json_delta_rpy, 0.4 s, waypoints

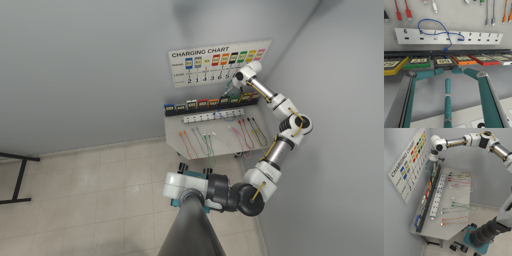R 691 -121 189, 7 28 -96, 15 95 29, 24, tips 0 -19 200, 16 9 200, -16 9 199. Base. Camera 38 3 1085, 35 8 -93, 20 -98 0

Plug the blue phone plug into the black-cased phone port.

{"arm": {"position": {"x": -10.6, "y": -2.5, "z": 1.1}, "grip": 0.06, "thumb": {"thumb_x": 0.0, "thumb_y": 8.6, "thumb_z": -2.5}, "index": {"index_x": -10.1, "index_y": -5.6, "index_z": -3.5}, "middle": {"middle_x": 9.0, "middle_y": -5.0, "middle_z": -3.0}}}
